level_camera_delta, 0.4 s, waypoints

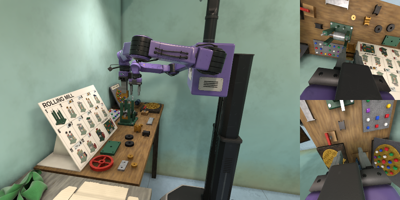R -104 298 1318, 0 100 0, -99 0 15, 50. L -147 222 1048, 1 100 0, -14 0 -99, 26. Base. Camera 452, 1 25 97, 100 -4 0

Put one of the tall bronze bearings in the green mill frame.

R500500500500500500500 L500534517500502500486 B500500500
